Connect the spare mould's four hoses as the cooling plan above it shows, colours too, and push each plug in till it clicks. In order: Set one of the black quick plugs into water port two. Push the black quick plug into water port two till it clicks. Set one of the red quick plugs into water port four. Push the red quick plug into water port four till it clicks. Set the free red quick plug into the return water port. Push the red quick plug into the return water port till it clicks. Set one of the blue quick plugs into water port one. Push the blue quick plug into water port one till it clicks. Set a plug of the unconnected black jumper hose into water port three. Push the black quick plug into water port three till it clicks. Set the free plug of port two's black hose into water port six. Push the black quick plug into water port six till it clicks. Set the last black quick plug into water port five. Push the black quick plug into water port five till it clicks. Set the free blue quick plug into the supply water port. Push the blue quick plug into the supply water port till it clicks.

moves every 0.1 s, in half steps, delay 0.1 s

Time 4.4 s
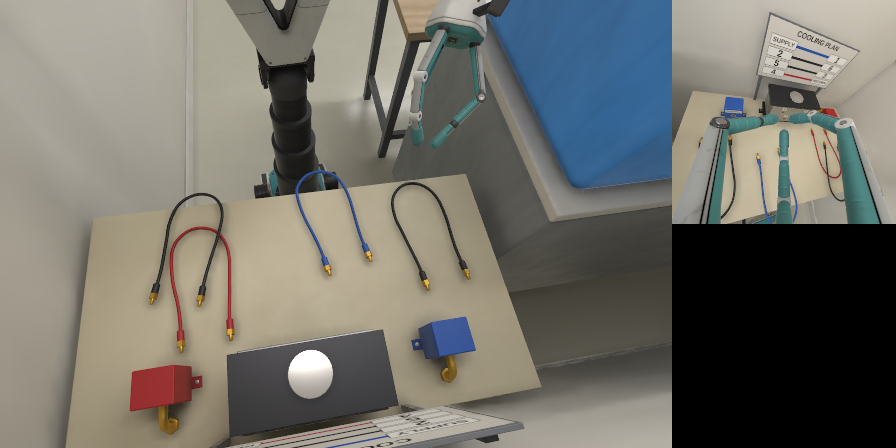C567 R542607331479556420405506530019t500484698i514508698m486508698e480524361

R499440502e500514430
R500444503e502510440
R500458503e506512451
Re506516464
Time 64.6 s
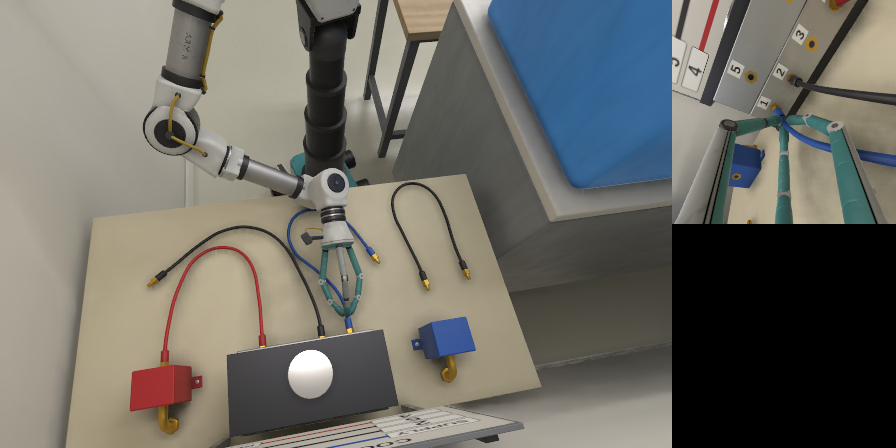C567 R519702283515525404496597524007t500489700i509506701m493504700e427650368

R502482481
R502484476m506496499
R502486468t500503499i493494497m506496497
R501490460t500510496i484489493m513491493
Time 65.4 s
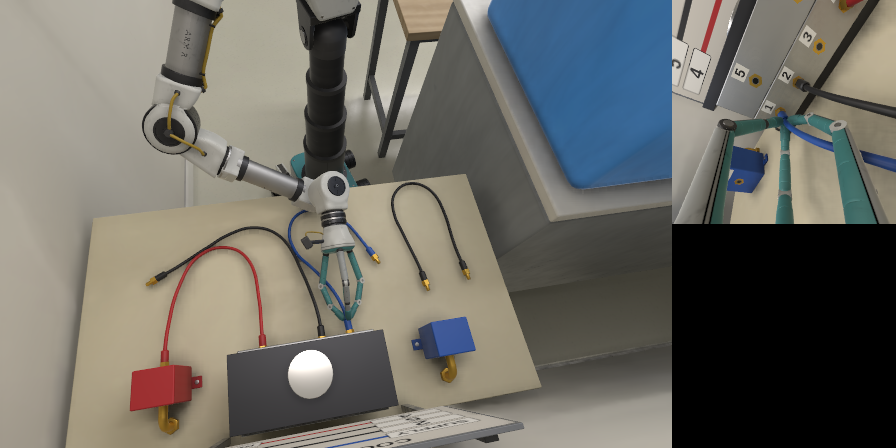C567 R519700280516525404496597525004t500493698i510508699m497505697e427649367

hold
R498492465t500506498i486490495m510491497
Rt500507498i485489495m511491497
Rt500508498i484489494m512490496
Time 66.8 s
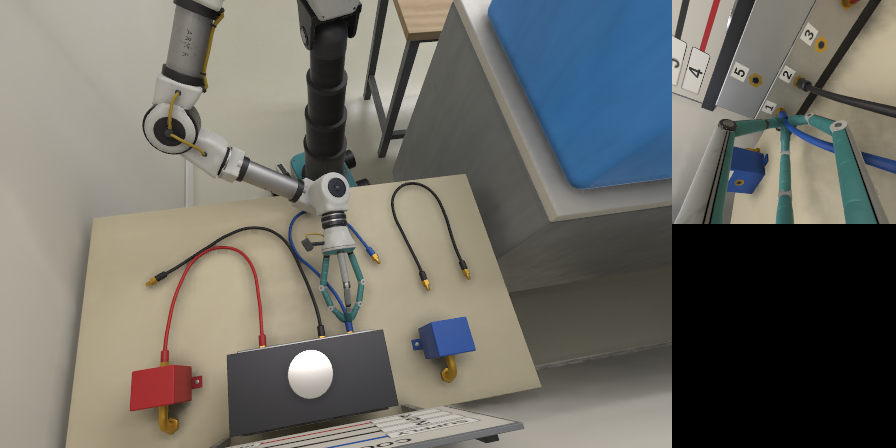C567 R519700279516525405496597525004t500493698i510507699m496504697e427649367

R501498506t500513495i478485490m518487492
Rt500504498i489492495m507494497
Rt500494501i501499499m494502501
R500492500t500490501i505502500m489505502
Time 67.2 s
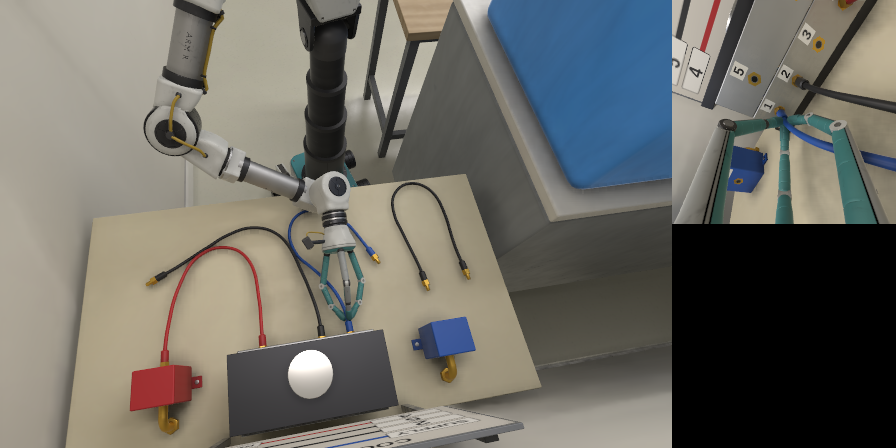C567 R519701280516525404497597524004t500492698i510507699m496504697e427649367

Rt500490502i506502500m487505502
Rm493504502
Rt500499501i502501501m498501501
Rt500501500i499500500m501500500
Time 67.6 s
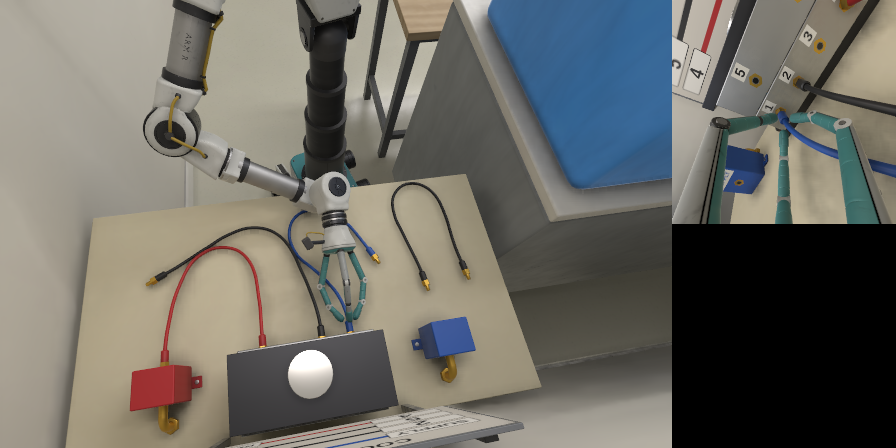C567 R519700280515524404497597524024t500482700i516509699m484509700e427649367

R501490506504500501500t500500499i499500500m500500499
R500478510513500503500t500499500i500500499
R503460515525500504500t500498500i502501500m498501500
R508446525536500506500
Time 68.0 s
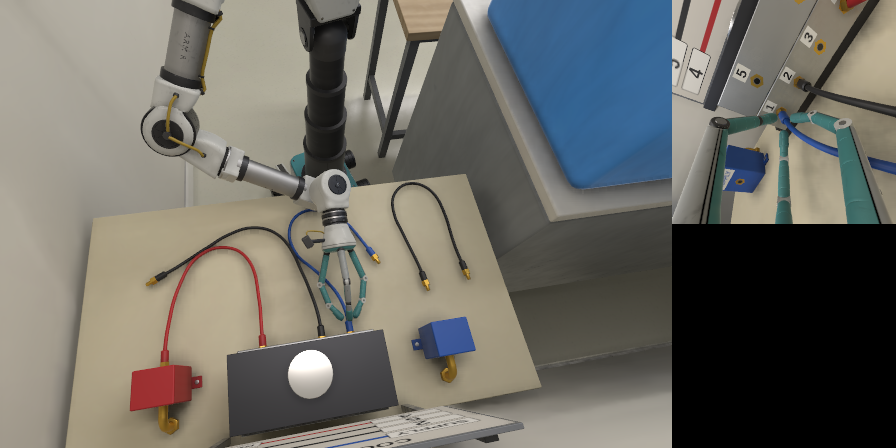C567 R519698281515530406496595530024t500481700i516509699m484509699e425648366

R531444541541498507500
R562454557539494509500e521486474
R592472574535492508500e553506476
R610484581528492507500e576520482
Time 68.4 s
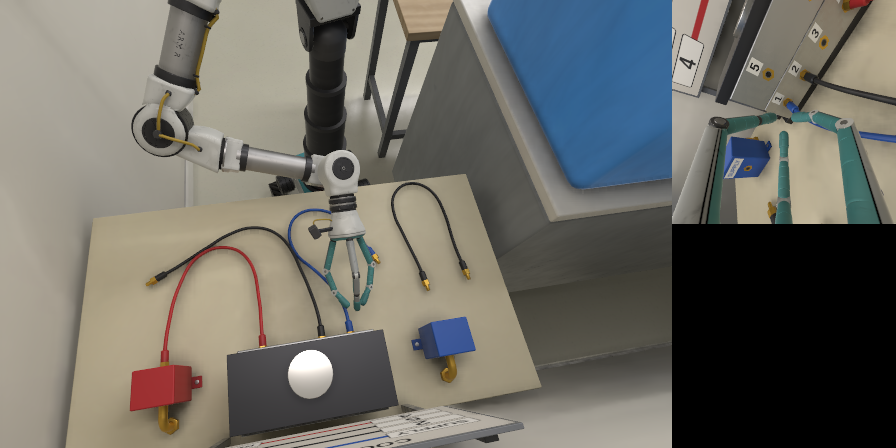C567 R526692289515550415491587549026t500481699i517510699m483510699e427645363

R617492584525492504500e591528489
R619494585522492505500
R620496584522492505500
R620496584522492505500
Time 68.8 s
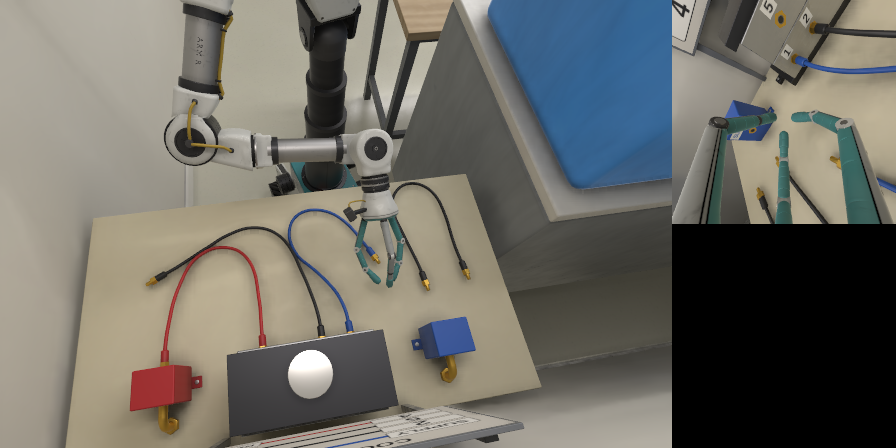C567 R545693303517561423486579560026t500481699i517510699m483510699e443650361

R613504576522492505500
R605518564519494505500
R583534544515496504500
R555546518
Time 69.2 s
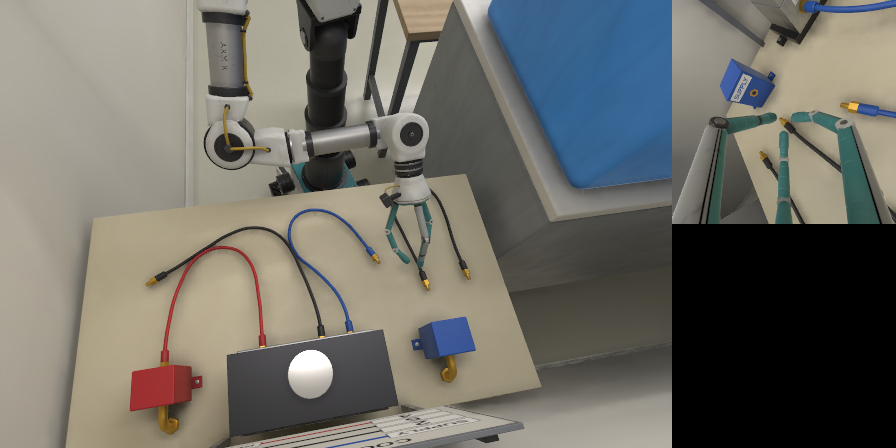C567 R562696313518569430482572567026t500481699i517510699m483510699e460654362

R526544503
R508530496
hold
hold
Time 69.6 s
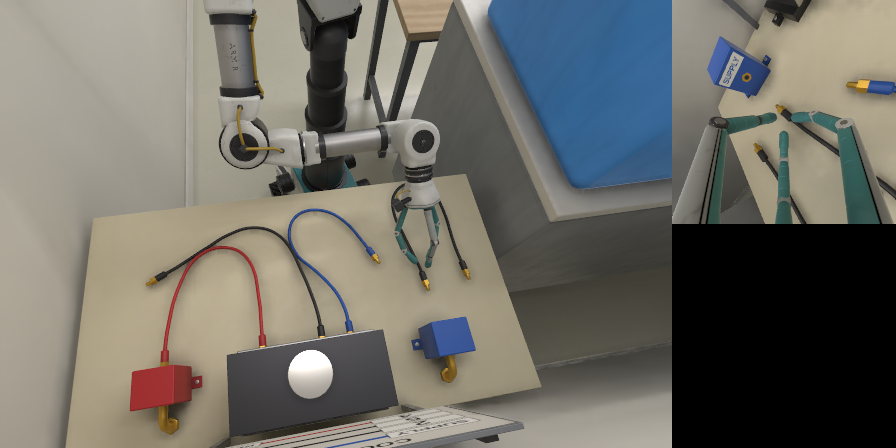C567 R565702313518571432482571568026t500481699i517510699m483510699e462655364

hold
hold
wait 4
R507506485
R511516468
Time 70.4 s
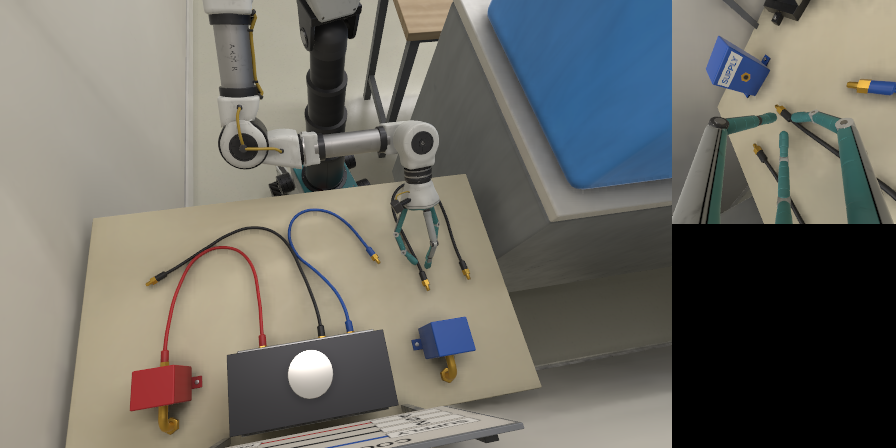C567 R566702313518571432482571568026t500481699i517510699m483510699e462655363

R514528457
R514536457
R509538469
R506534479
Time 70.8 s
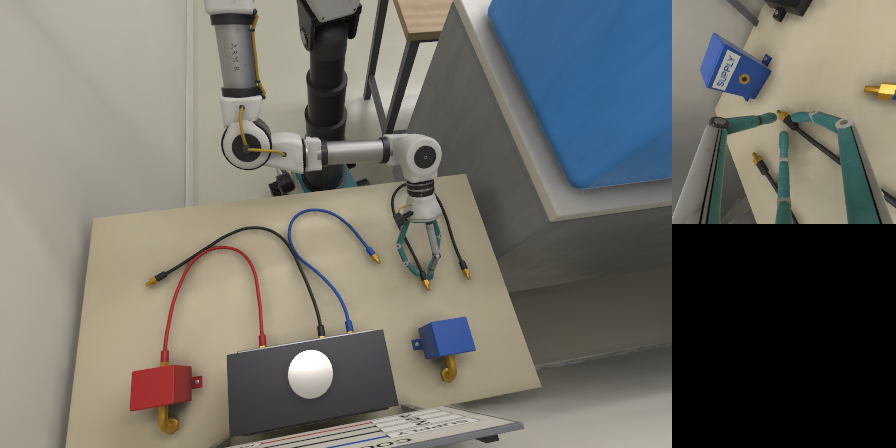C567 R568707306518571432482571568026t500481699i517510699m483510699e465654363

R503524490
hold
hold
Rt500503500i498501501m502500501
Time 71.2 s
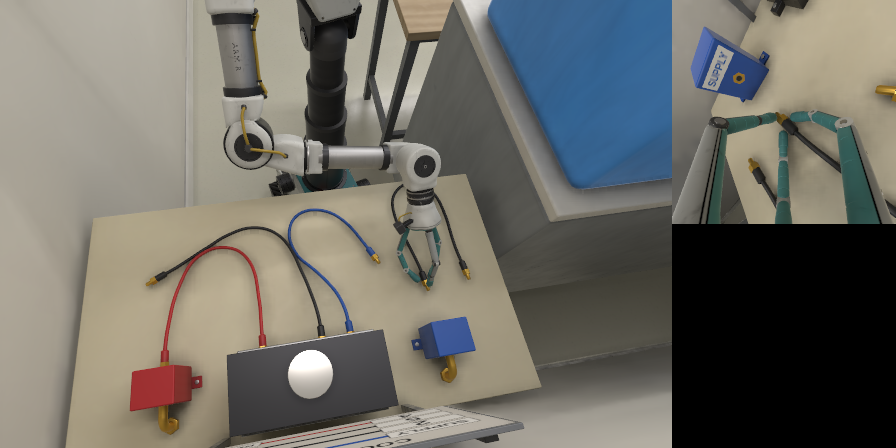C567 R568710305518571432482571568025t500481699i517508699m484508699e465654363

Rt500505500i496500501m503500501
Ri496500501m504500501
Rt500505500i495499500m504499500
Rt500505500i499501500m505499500
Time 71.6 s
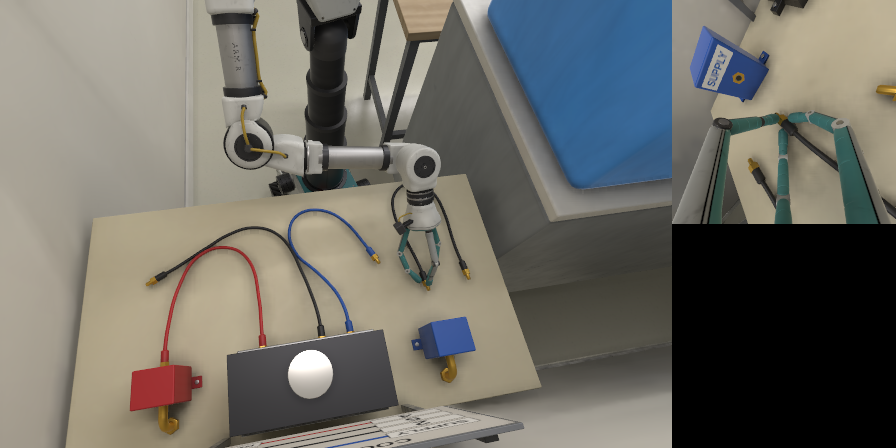C567 R568710304518571432482571568016t500486700i513506700m487506700e465654363

Rt500502499i496500499m504500499
Rt500503498i494498498m505498498
hold
Rm505499498
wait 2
R500476503
R499448502
R493416499
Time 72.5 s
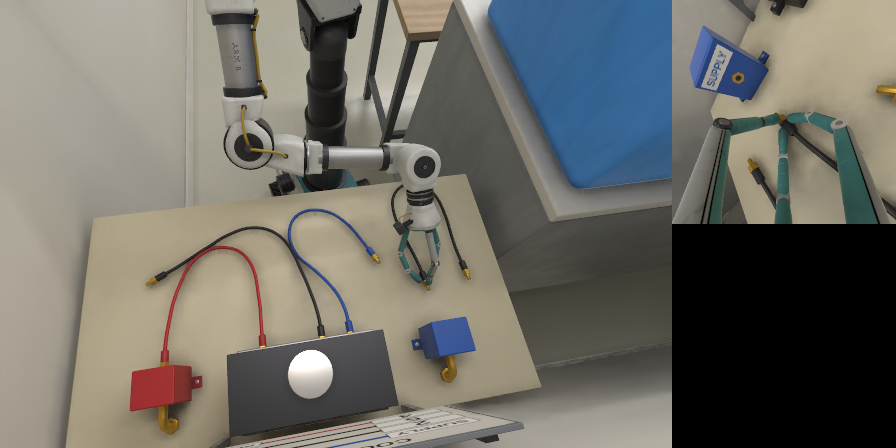C567 R568709305518571432482571568014t500487698i513505699m488506699e465654362

R480400497498502499500t500501500
R446412490i494499498
R411438480497504500500
R382466472497504500500
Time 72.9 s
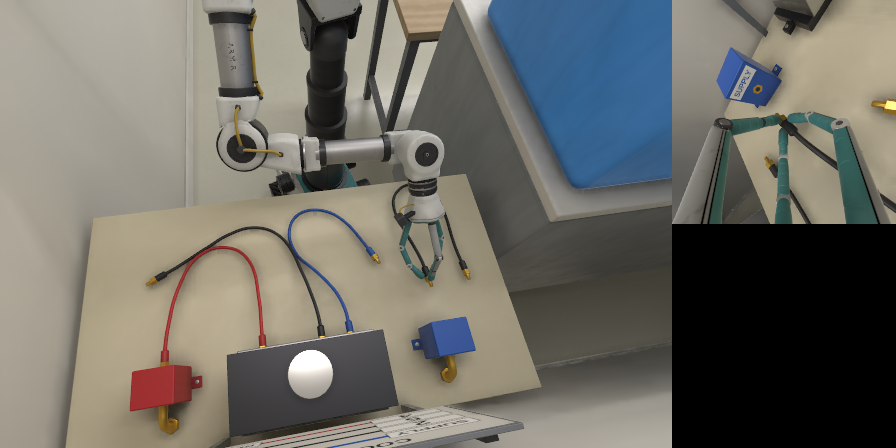C567 R565697304518570431482571568014t500488699i513506699m487506699e462651359

R369482469496506499500
R364492468
R364494468496506499500
R361496468
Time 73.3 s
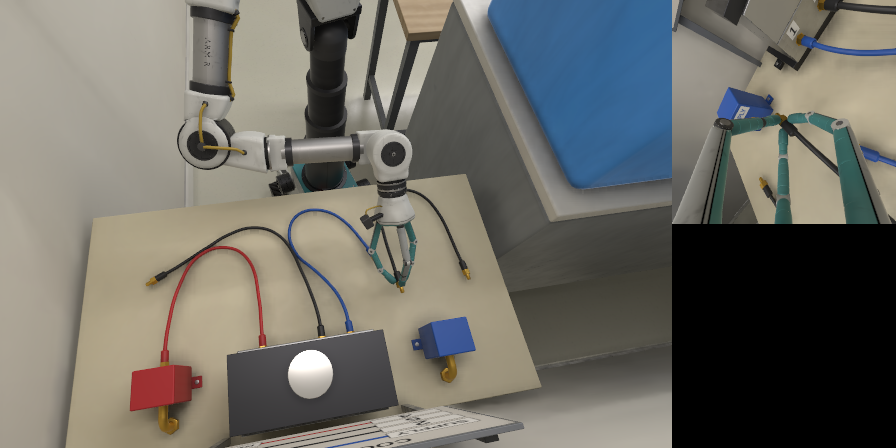C567 R542693298517569430485572567014t500488699i512506699m487506699e438646359

R364496468494506501500
R363496469
R364496468494506501500
R361496468
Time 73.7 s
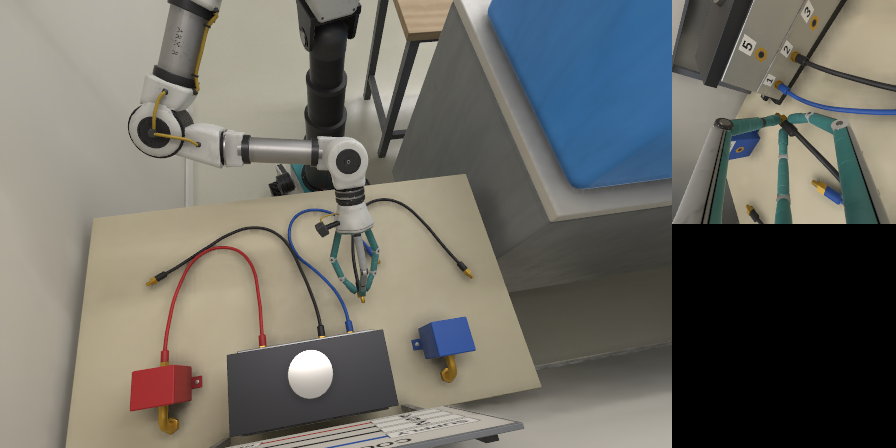C567 R520692292515568428487574566014t500488699i512506699m487506699e419639362

R363498467496506499500
R365496466m506499498
R374502465496504499500
R401516457
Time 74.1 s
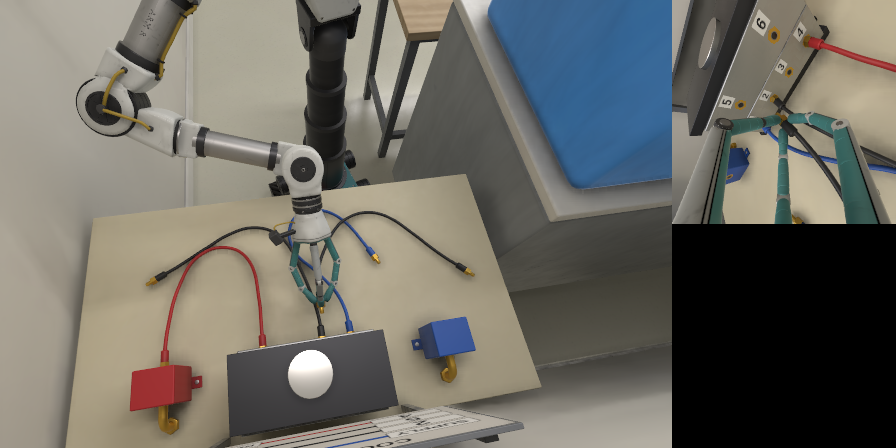C567 R498692286513566426489575565014t500488699i512506699m487506699e402628367

R435532450497502500500
R470536448m507500498
R490532451
R501518467
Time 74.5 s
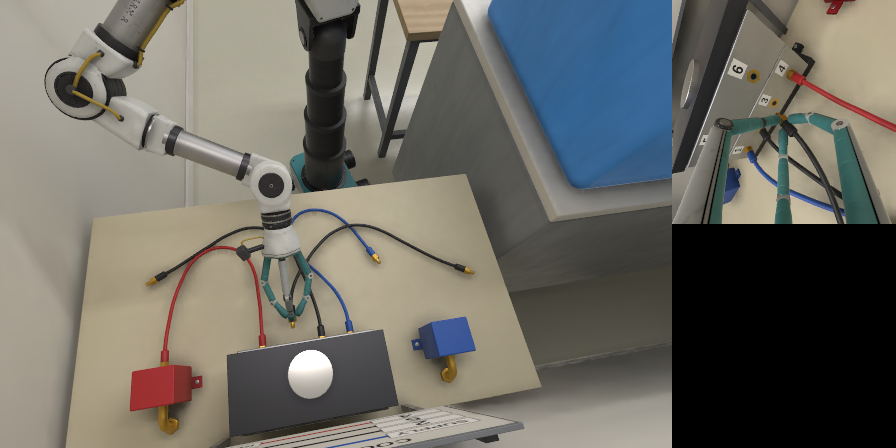C567 R487697278513565425489576564014t500488699i512506699m487506699e399626367

hold
hold
hold
hold
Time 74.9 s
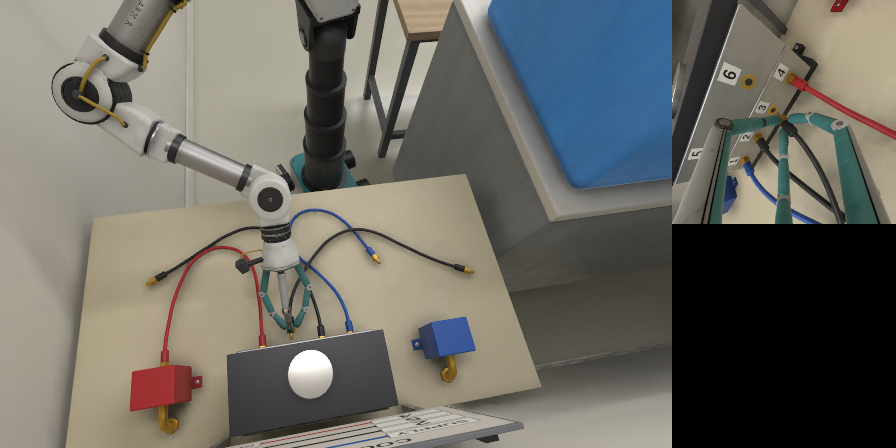C567 R487699274513565425490576564014t500488699i512507699m487507699e401627367

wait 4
R503500493t500502500i491496497m510497497
R507500482m511496497
R507500475
R506498477t500502499i490496497m510497497
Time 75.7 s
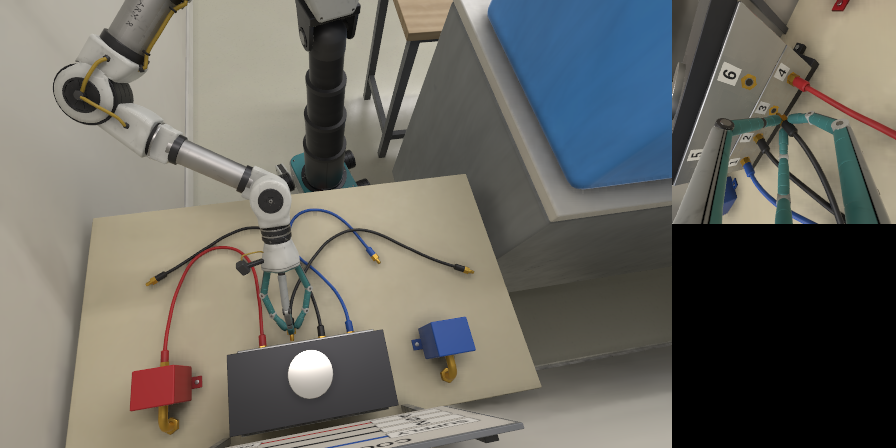C567 R488700273513565425489576564013t500488699i512506699m488506699e402627366

R503496480500498500500m510498497
R501496483500496500500i491497497
R502496481
R502496478i491496497
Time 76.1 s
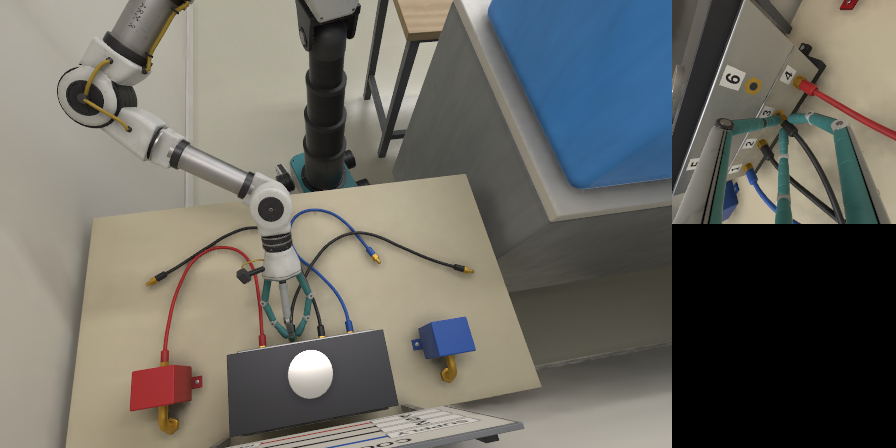C567 R488700269513565425489576564013t500489698i512507699m488507699e403627365

R502496481t500500501
Ri492493497m509494496
R502496491
hold
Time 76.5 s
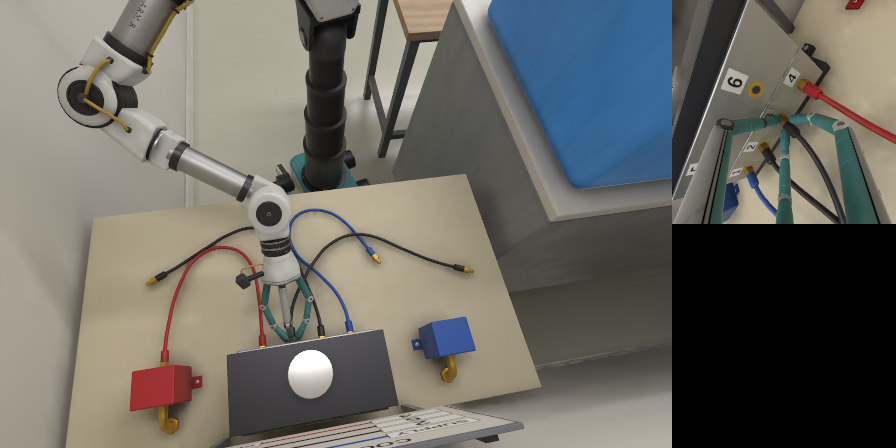C567 R489700268514565426488576564014t500489699i512508699m488509699e403627365

Rm509494497
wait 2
R501498498i496497499m505497499
R499498507497500500500i500500501m501500500
R499502517488500498500t500499500i501500500m499500500
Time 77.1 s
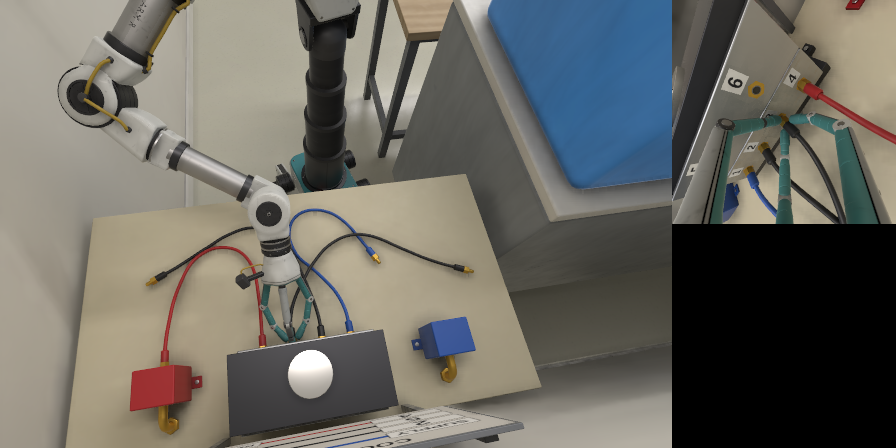C567 R489700268514565425488576564015t500489699i513509700m488509699e403627365

R497506529477502497500t500498500i501501500m499501500
R495510542468502495500t500497500i502501499m498501499
R494510552464502494500t500497500m498502500
R493510556464502494500
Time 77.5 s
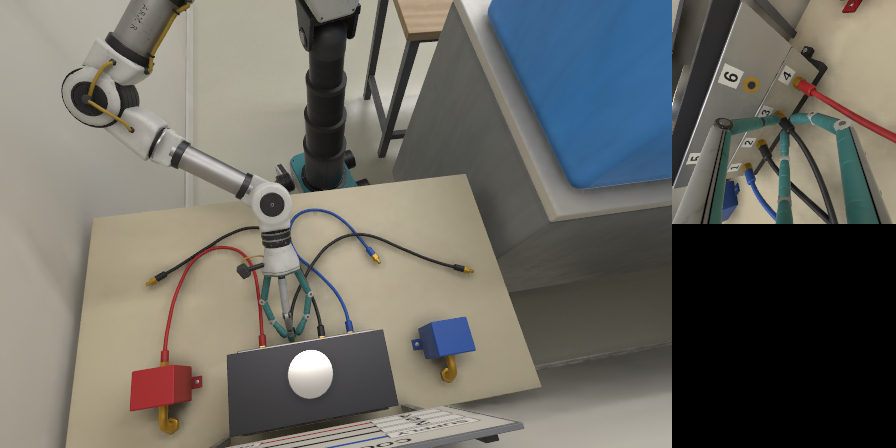C567 R488700272514554417491584553021t500486699i515510699m485510699e401631370

R495512555462502493500t500496500m499500500
R496512543462500493500m500499500
R500514528464500494500m499499500
R502512514473500496500
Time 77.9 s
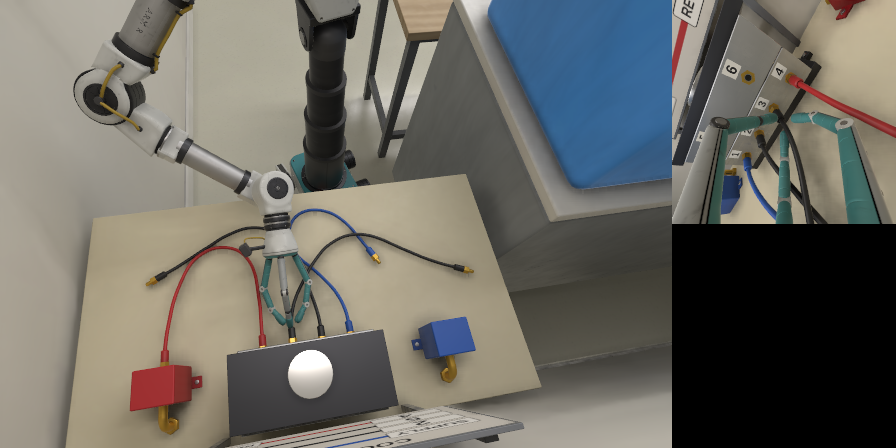C567 R487701278515536408494593535024t500482699i516510699m484510699e401638377

R503510505t500502500i499499500m501499500
R503504500491500498500t500504500i497497500m503498500
R503500500494500498500
R503498500496500499500t500504501i497498501m503498501
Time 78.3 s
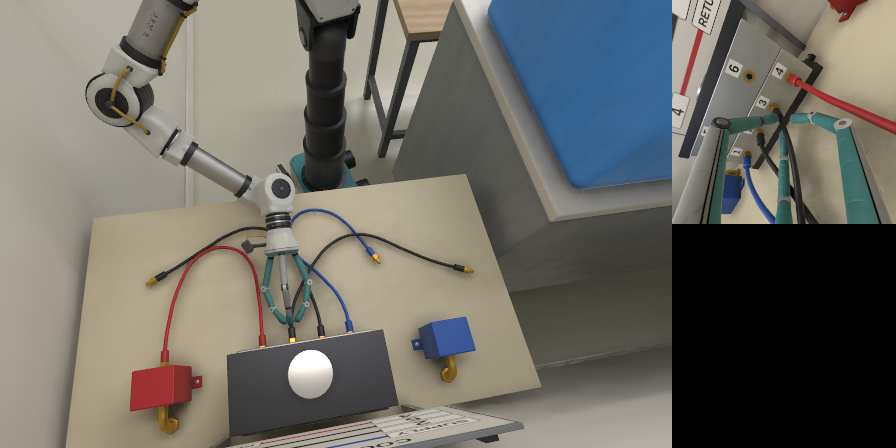C567 R487702278515528405496596528018t500485699i513508699m486508699e403641378

R501500498496500499500t500504501i497498501m503498501
Rt500505500i496498500m504498500
R500498500496500499500t500506500i495497500m505497500
Rt500506500i495497500m505497500
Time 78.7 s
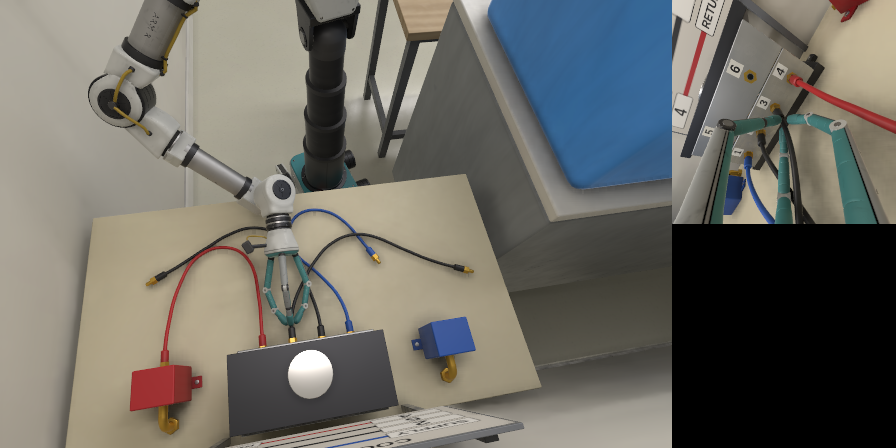C567 R487702278516526405496597526009t500490700i509505699m490506700e404641378

R502498501496500499500t500507500i496497500m505497500
R502492494497500500500t500502499i495497500m506496499
R503486487i494496499m503498499
R503484480i493496499
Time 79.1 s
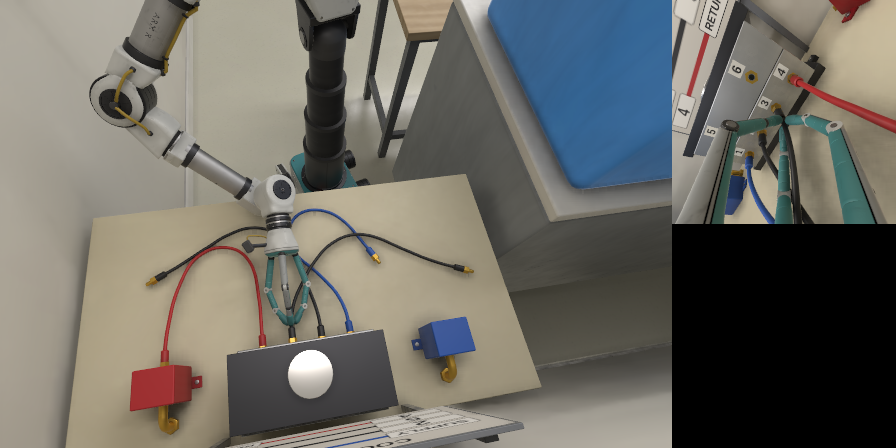C567 R487702278516525404497597524007t500490701i507504701m491505701e404641379

R503484474t500511497i490494496m511494496
R504488467t500517494i483489492m520489491
R501488460t500521491i477485488m527485487
R501488454
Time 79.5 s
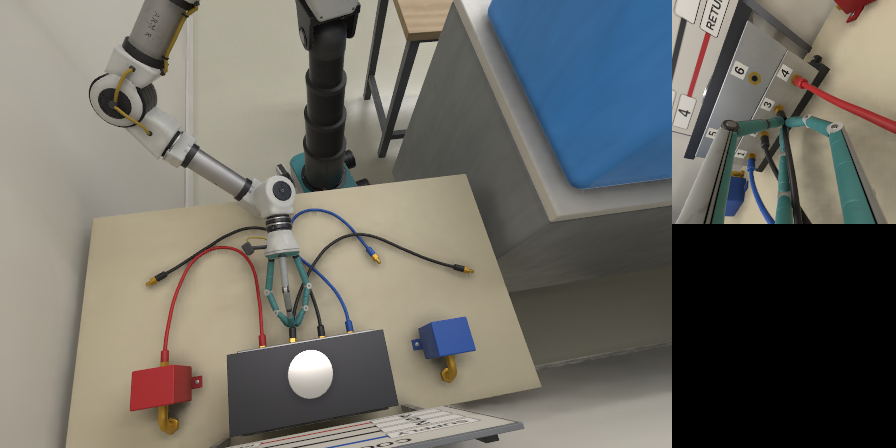C567 R488701276516525405496597525005t500495699i505507699m490507701e404641378

R502488450
R500490452
Rt500514495i482484492m522482489
Rt500508498i488488496m515485493
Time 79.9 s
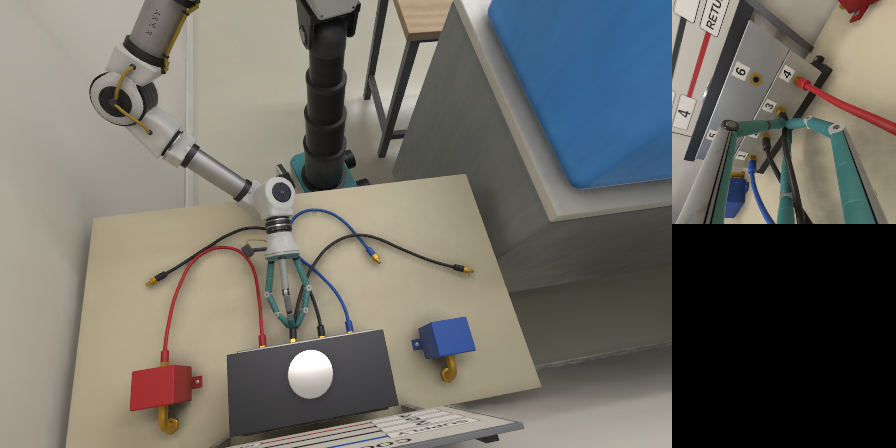C567 R488700275517525405496597525004t500497697i504508697m492511700e405641377

Rt500505500i493490499m511488496
hold
hold
Rt500507498i492490498m512488495
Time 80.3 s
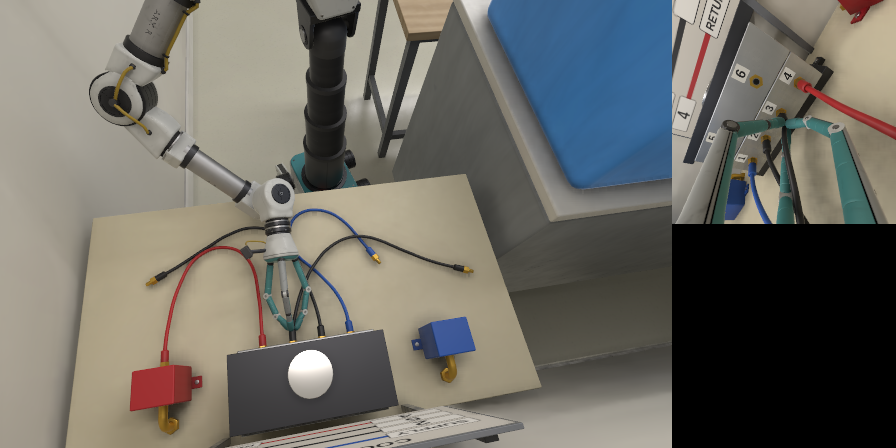C567 R487700274516525405496597525005t500495699i504507698m491510700e404641377

hold
Rt500509497i490489497m514487494
Rt500510497i489489497m515487494
Rt500507498i493491498m512489495
hold
R504494473
R504496483t500508498i491490498m513488495e505498491
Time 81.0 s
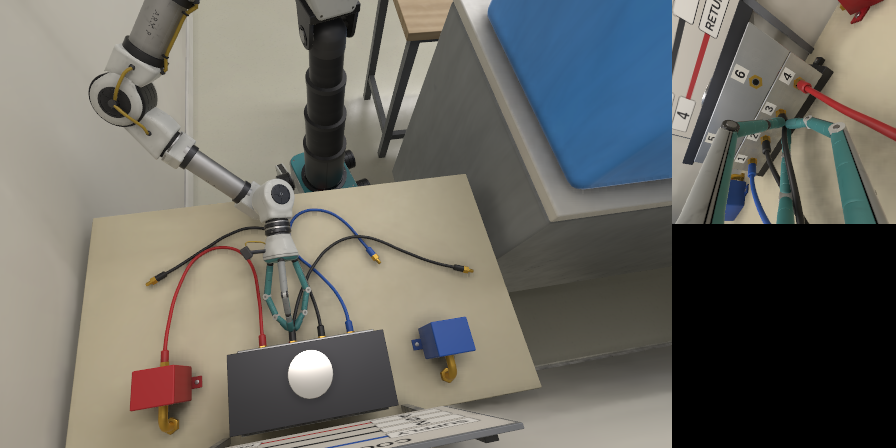C567 R487700274516525405496597525005t500495699i504507697m491510700e405641377

R502496494t500509497i490489497m515487494
R500498503t500510496i488488496m516486493
R501498506t500509497i490490497m514487494
Rt500500499i498495500m506492497
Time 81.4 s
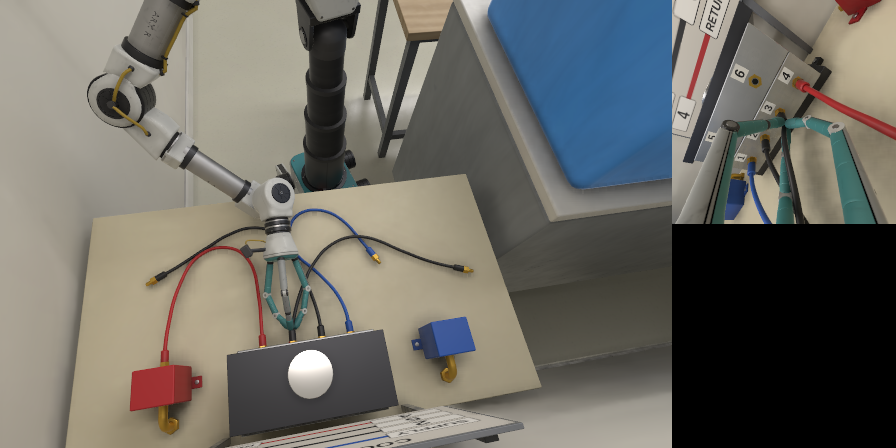C567 R487701275516525404496597525004t500494699i504506698m491508700e404640377

Rt500492500i508501501m497498498
R504494498t500490501i511503502m494500499
Rt500490501i512504502m494501499
Rt500495500i505503501m495501500
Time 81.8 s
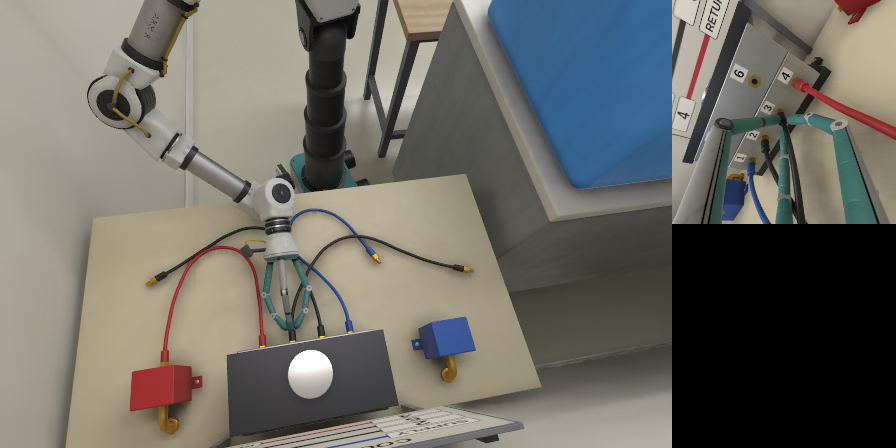C567 R487700274516525404496597524020t500484700i514508699m486508699e404641377

Rt500499500i501501500m499501500
hold
R501490506504500501500
R500478510513500503500
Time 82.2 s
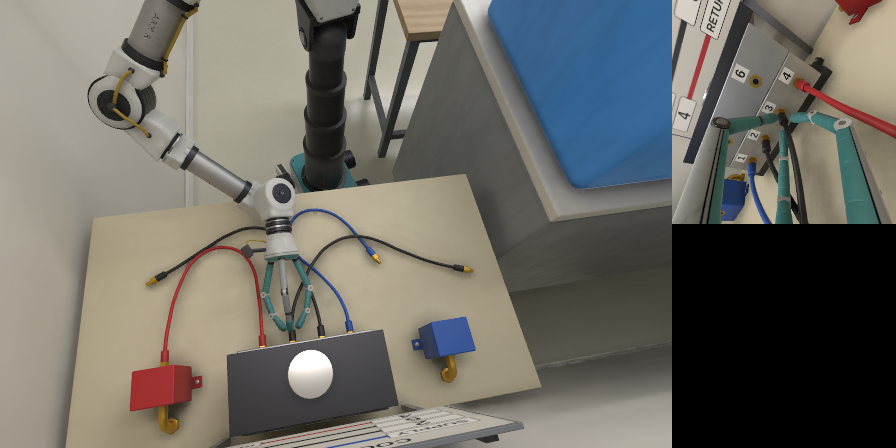C567 R487700275516525404496597525023t500482700i515509700m485509699e404640377

R496462515523502503500t500498500i502501500m499501500
R492446519532504505500
R477446528536510503500m498501500
R459456539534520502500
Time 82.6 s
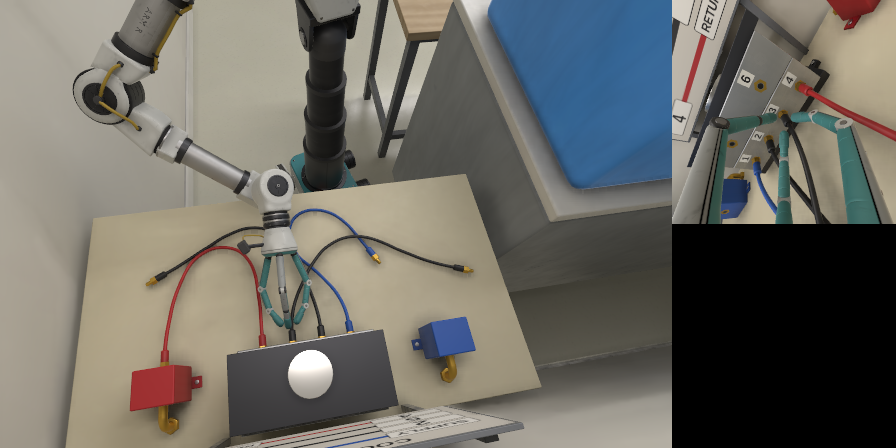C567 R485694277513539409495592539026t500481700i517510700m483510699e399634375

R437472547528530500500
R421484550521538496500
R413492548515544497500
R408494547512546494500
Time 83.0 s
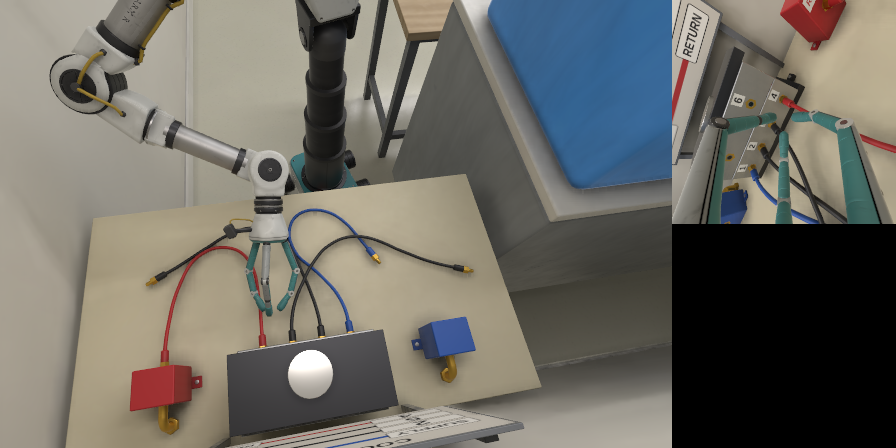C567 R473692285498551414505586551027t500481700i517510700m483510699e394628376

R408496547511548496500
R407496546511546496500
R407498546511546496500
R406496543511546496500
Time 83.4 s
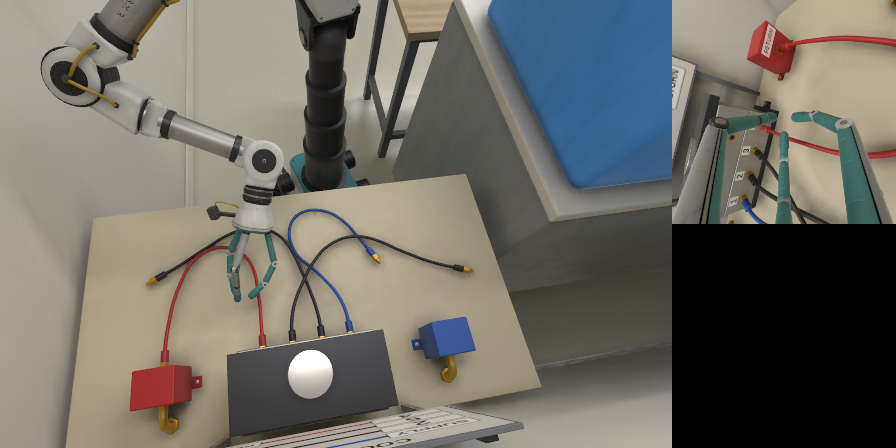C567 R456692292478557421521582553027t500481700i517510700m483510699e391626379

R408498544511546496500
R408496544513548497500
R406496543514548496500
R406496543514546496500e476456501
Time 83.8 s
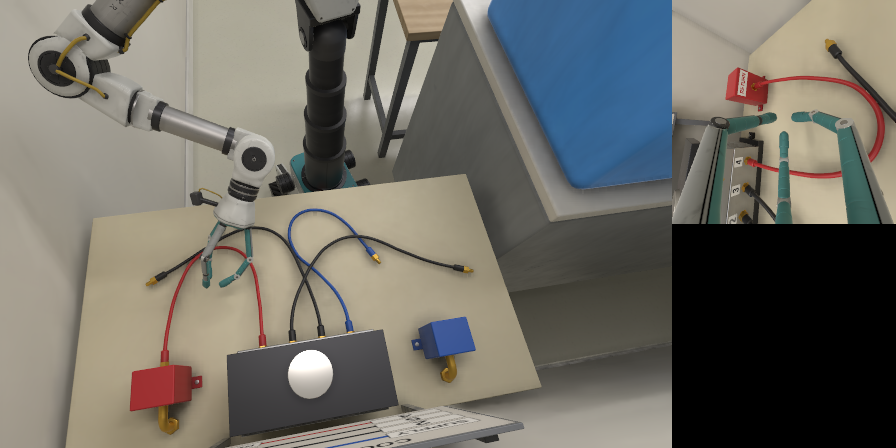C567 R440693299461563433536578551027t500481700i517510700m483510699e388623380

R405498542514546496500
R405496542512546494500
R407506538511544496500
R412522532511540496500
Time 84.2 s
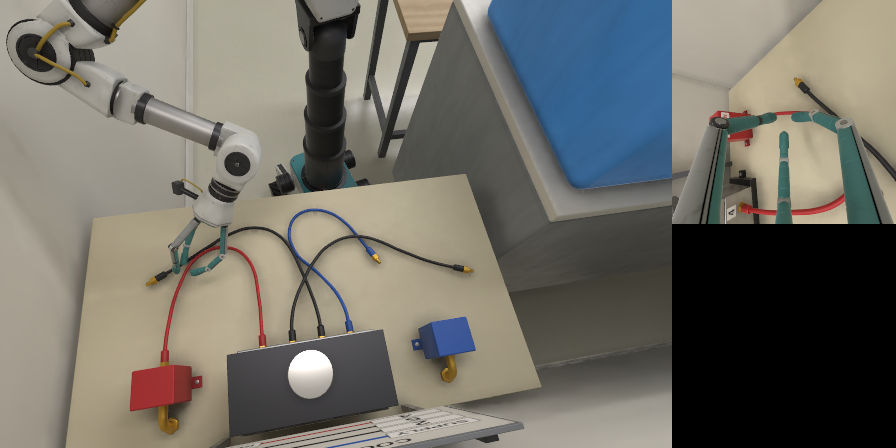C567 R424693307448568449551573546027t500481700i517510700m483510699e384615380

R428538519510530498500
R448546507
R472540500
R488526498
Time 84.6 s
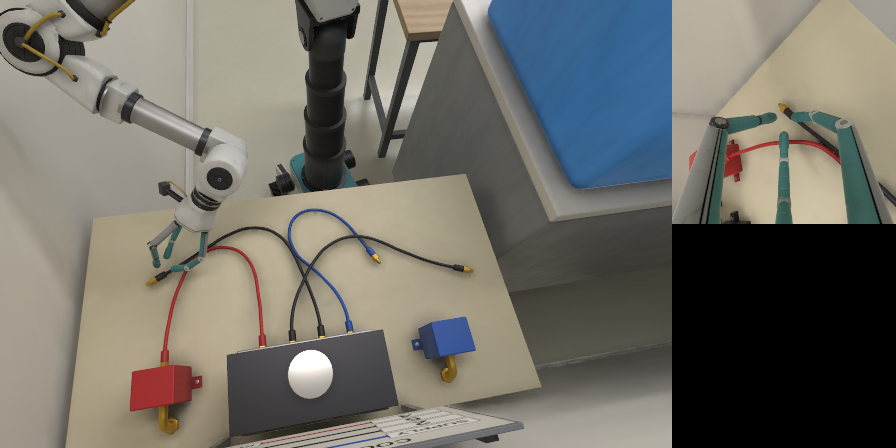C567 R414700309443571459557570542027t500481700i517510700m483510699e383613381

hold
hold
hold
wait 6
R486506492500502500500
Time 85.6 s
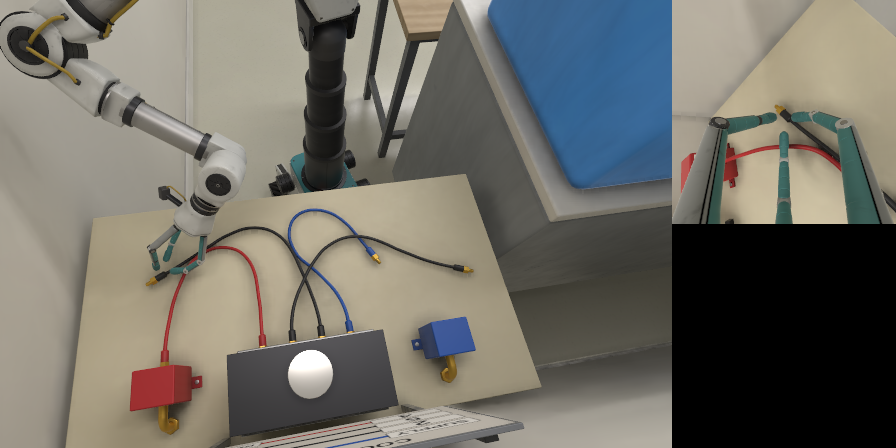C567 R413702309443571459558570542027t500481700i517510700m483510699e383614381

R471516482
R462528474
R462534474499502502500
R471536482
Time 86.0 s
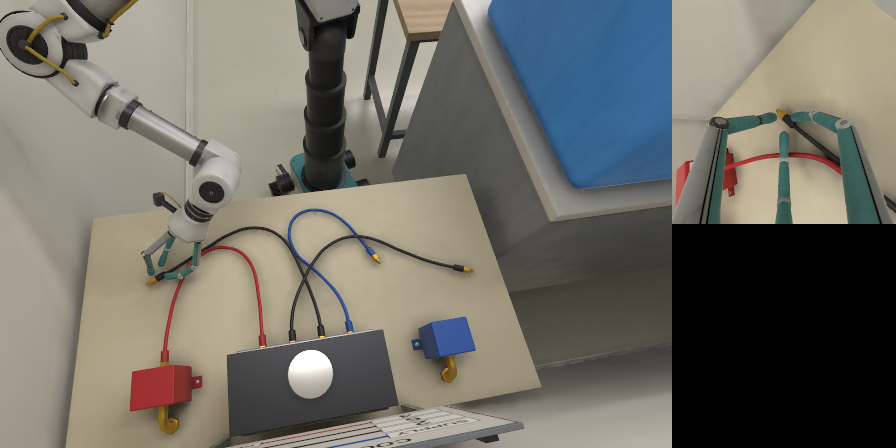C567 R408706305442571460558570541027t500481700i517510700m483510699e383614381

R480534489
R491522495
R497512500
hold
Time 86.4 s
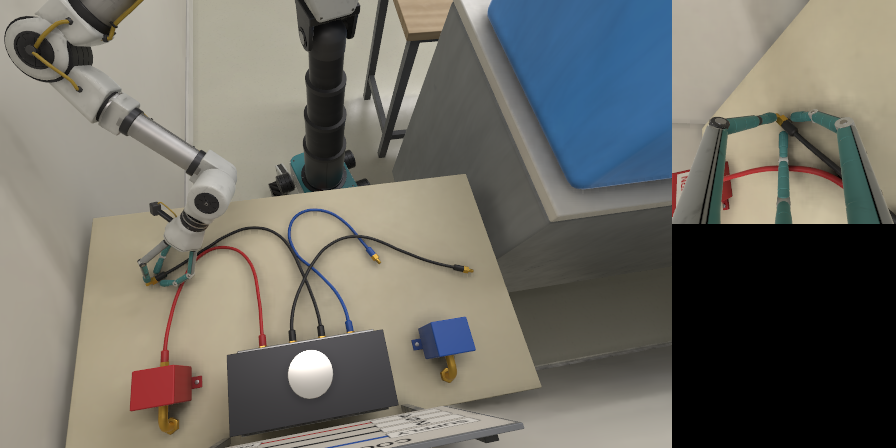C567 R406710303442570460558571540025t500481700i517508699m483508699e384617382

Rt500504500i498501501m501501501
Rt500506500i496500501m503500501
Rt500506500i496500501m503500501
Rt500506500i495500501m504500501
